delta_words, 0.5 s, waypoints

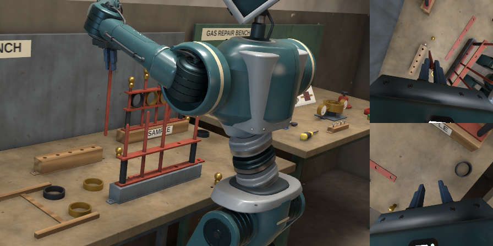R 178 547 2024, -26 97 -1, -4 0 100, 34. L -213 343 1703, 9 98 18, 89 0 -46, 11. Base. Camera 700, 3 29 96, 99 -12 0

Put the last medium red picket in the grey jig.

R right 0 L right 172 up 57 near 63 tipaway 0 close 11 B500500500
